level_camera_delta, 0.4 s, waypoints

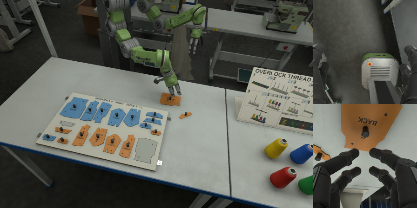R 159 756 770, 41 91 4, -9 0 100, 16, tips 18 -16 147, 18 15 146, -18 15 147, -18 -15 147. L 337 741 1225, 15 98 -10, -53 0 -84, 126, tips 18 74 147, 18 -74 147, -18 -74 147, -18 74 147. Base. Camera 826, 4 75 66, 100 -6 0

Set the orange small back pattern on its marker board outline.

R487513502500501500507t500497500i500504500m500506500r500495500 L500500500500500500500 B500500500
